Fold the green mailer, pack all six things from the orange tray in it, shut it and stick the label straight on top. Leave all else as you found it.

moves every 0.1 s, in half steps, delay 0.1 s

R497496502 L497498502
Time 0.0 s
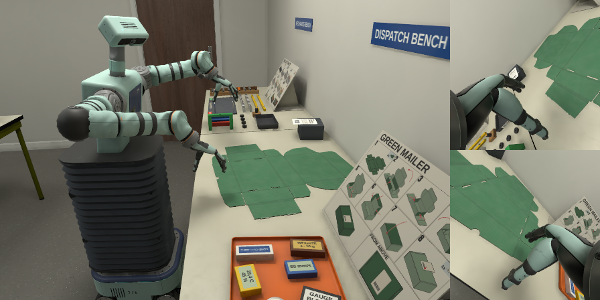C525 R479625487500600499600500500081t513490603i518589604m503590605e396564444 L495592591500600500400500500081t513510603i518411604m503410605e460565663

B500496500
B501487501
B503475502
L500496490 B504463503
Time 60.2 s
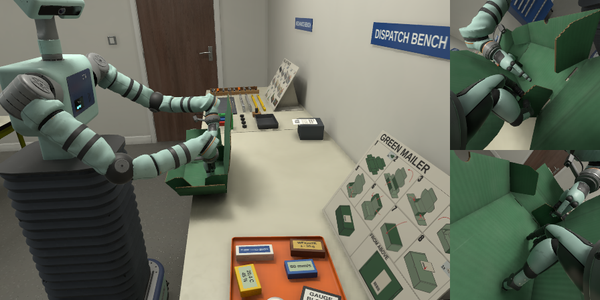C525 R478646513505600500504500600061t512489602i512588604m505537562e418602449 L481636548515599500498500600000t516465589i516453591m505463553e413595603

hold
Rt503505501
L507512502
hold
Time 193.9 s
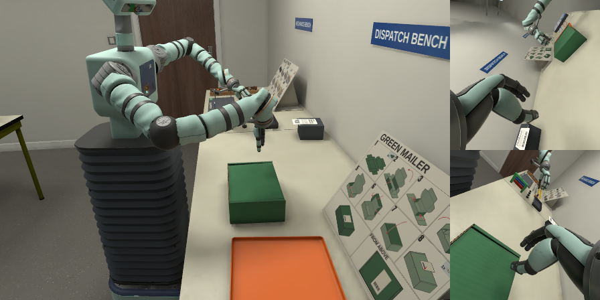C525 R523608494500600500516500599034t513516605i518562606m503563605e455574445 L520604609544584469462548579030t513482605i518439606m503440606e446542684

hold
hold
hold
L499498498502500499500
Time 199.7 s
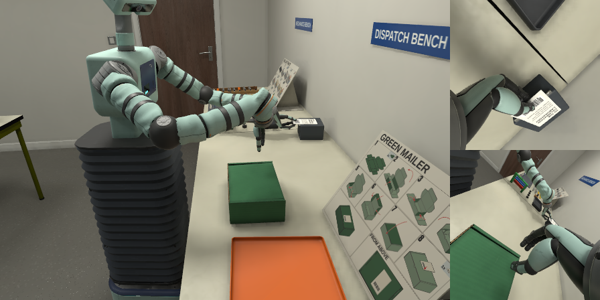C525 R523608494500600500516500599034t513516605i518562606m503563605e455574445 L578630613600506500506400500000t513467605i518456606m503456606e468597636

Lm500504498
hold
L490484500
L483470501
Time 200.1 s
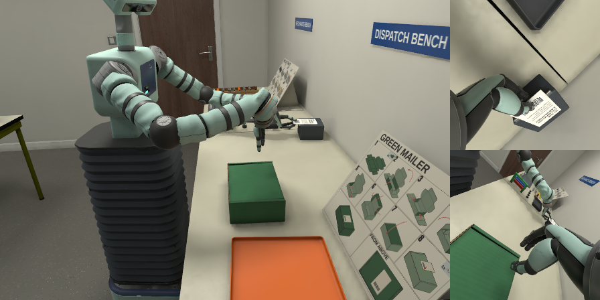C525 R524608495500600500516500599034t513516605i518562606m503563605e455574445 L578630613600506500506400500000t513466604i517457605m503457605e468597636

L472454504
L471438505e486506521
L474438505
L477446503
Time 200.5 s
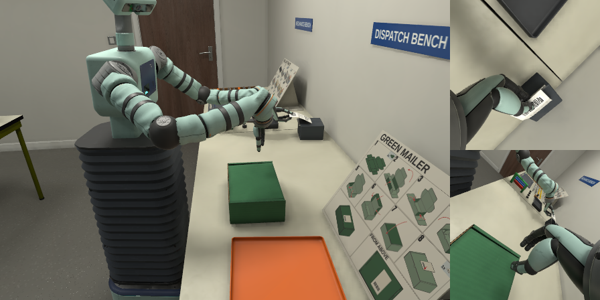C525 R523608495500600500516500599034t513516605i518562606m503563605e455574444 L573619614600506500506400500000t513466605i517457605m503457605e465598640

L486466501
L494486502
hold
hold
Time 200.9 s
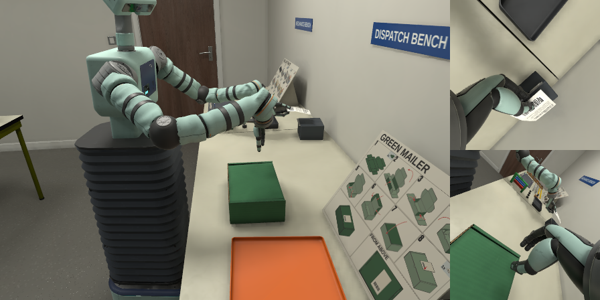C525 R523608495500600500516500599034t513516605i518562606m503563605e455574445 L571614614600506500506400500000t513466605i517457605m503457605e464598643

hold
B499494501
B498483503
B496471506
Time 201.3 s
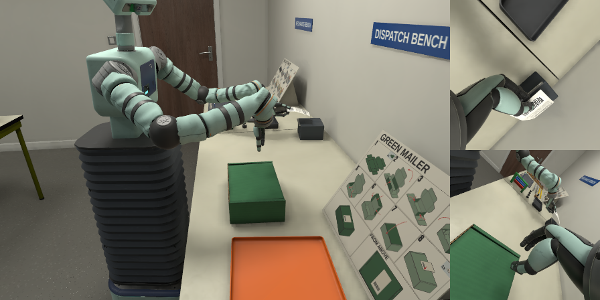C525 R523608494500600500515500599034t513516605i518562606m503563605e455574444 L570614614600506500506400500000t513466605i517457605m503457605e463598642

B495460508
B494450509
B493443510
L499496498 B493439511
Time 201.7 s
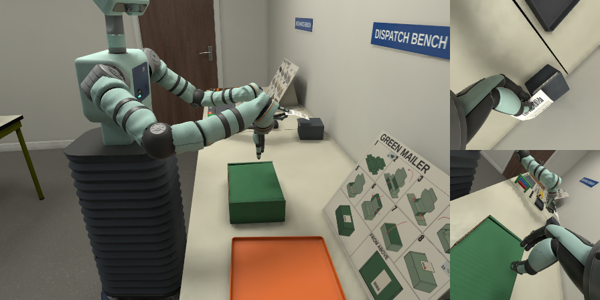C525 R521608477500600500513500599034t513516605i518562606m503563605e454574428 L565614598600505502505400500000t513466605i517457605m503457605e459598626

B493438511
Lt500491497i500505498 B492439511
B493443511
B494450509
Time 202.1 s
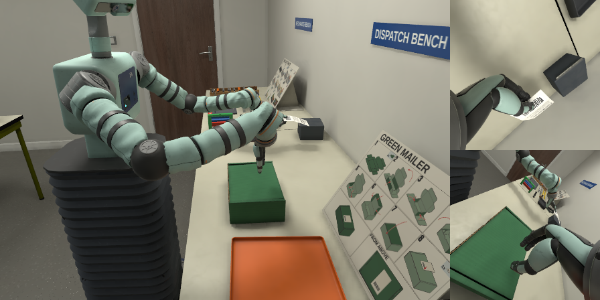C525 R520608455500600500509500600034t513516605i518562606m503563605e455574404 L559614577600506506506400500000t513466604i518457605m503457605e452598602

B495459507
B496471505
B498483503
hold
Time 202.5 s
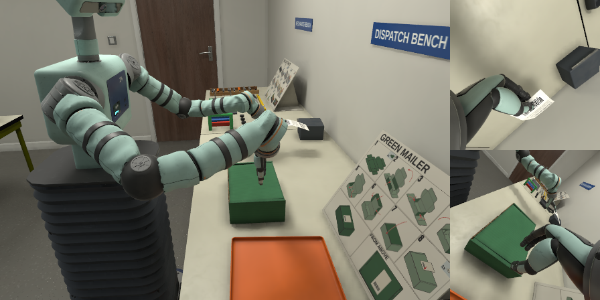C525 R519608440500600501508499600034t513516605i518562606m503563605e455574387 L556613563600506508506400500000t513466604i518457605m503457605e447598585

hold
hold
hold
hold
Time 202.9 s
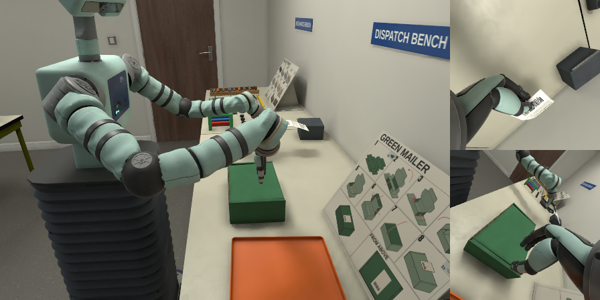C525 R519608442500600500507500600034t513516605i518562606m503563605e455574386 L556614565600506508506400500000t513466604i518457605m503457605e447598584

hold
hold
hold
hold
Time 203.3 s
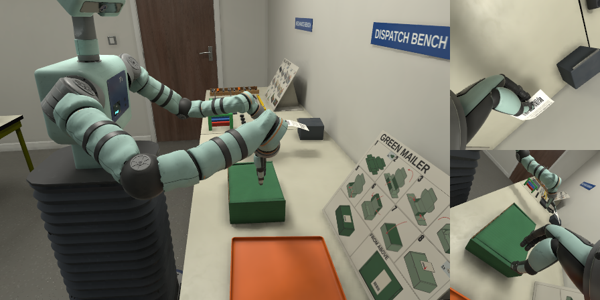C525 R519608441500600500507500600034t513516605i518562606m503563605e455574386 L556614564600506508506400500000t513466604i518457605m503457605e447598584

hold
L486496473
L473494442
L466494423500498503500
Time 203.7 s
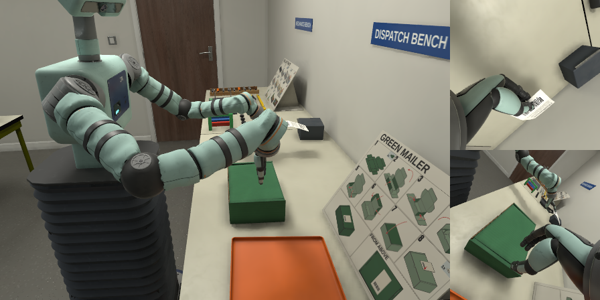C525 R519608441500600500507500600034t513516605i518562606m503563605e455574386 L554614560600506508506400500000t513466604i518457605m503457605e447599583

L463494410
L461494404500498503500
L459494405e498524436
L458494406501500502500
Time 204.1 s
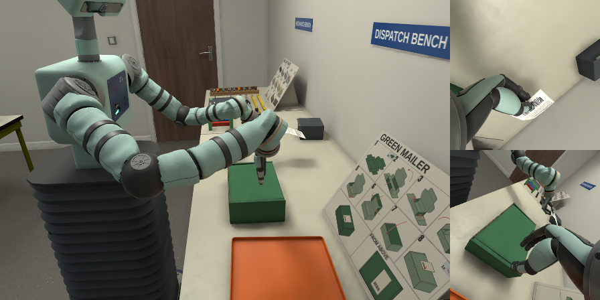C525 R519608441500600500507500600034t513516605i518562606m503563605e455574386 L546613540599508509508400500000t513466604i518457605m503457605e447604573

L458494406500500503500
L459494405500498503500e512498450
L459494405500498503500i499506498m501502499e526482465
L461494407e531476468
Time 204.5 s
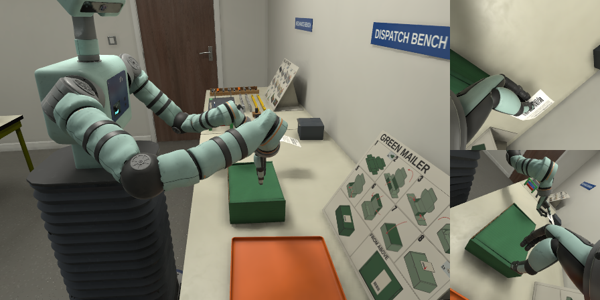C525 R519608441500600500507500600034t513516605i518562606m503563605e455574386 L538613519599509510509400500000t513466604i518457605m503457605e447607560

L462494408500500503500e531474461
L459494408501498504500e520482444
L459494408
L458494406500500503500
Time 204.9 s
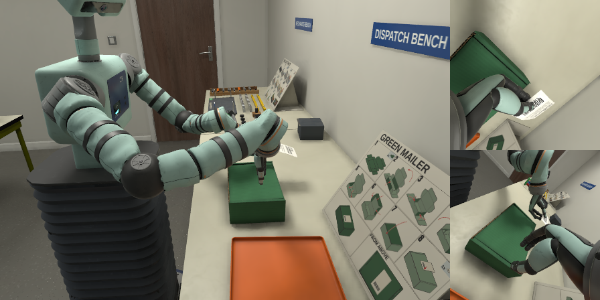C525 R519608441500600500507500600034t513516605i518562606m503563605e455574386 L529612498599511512511401500000t513466604i518457606m504456605e452602551

L455494409498500504500e505480431
L444500417498500507500e511474449
L433504433500500510500e509478460
L434506460500500510500e504488476
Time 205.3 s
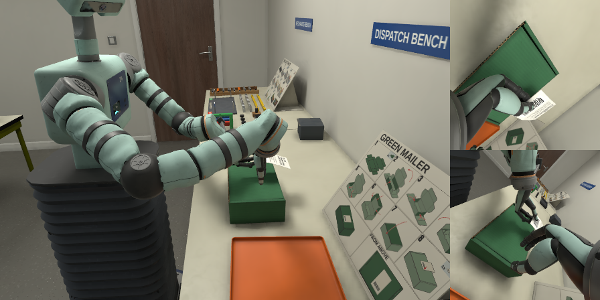C525 R519608441500600500507500600034t513516605i518562606m503563605e455574386 L518612478598515512515401500000t513466604i518457606m504456605e453599536

L443508481500500510500e501496492
L466506496499500508500e502498499
L488500501
hold
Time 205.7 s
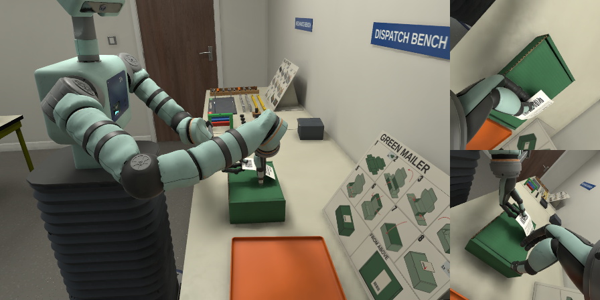C525 R519608441500600500507500600034t513516605i518562606m503563605e455574386 L509614474597520512520402500000t513466604i518457606m504456605e453598533

hold
hold
hold
R504504528 L495510504497500502500e510492510
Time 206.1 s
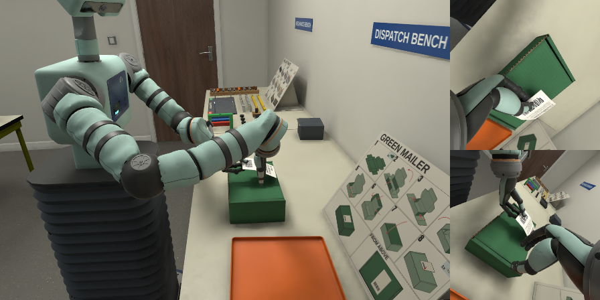C525 R519608441500600500507500600034t513516605i518562606m503563605e455574386 L509614474597521512521402500000t513466604i518457606m504456605e453598533

R509514554 L492522503495500504500e518488517
R512520574 L491524505496500511500e518486514
R515522585 L488520504496502518500e515486509
R514522587 L484516502497502522500e515484506
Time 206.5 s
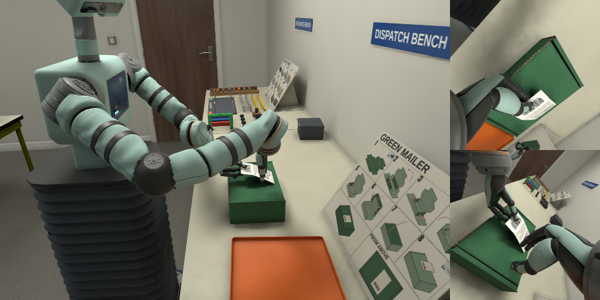C525 R521612453499600500507500600034t513516605i518562606m503563605e459576392 L507619474596527511527404503000t513466604i518457606m504456605e455596536

R515524585 L481512502500500523500e516482501
R513528576 L487504503499500516500e510488500
R509530561
R505532542
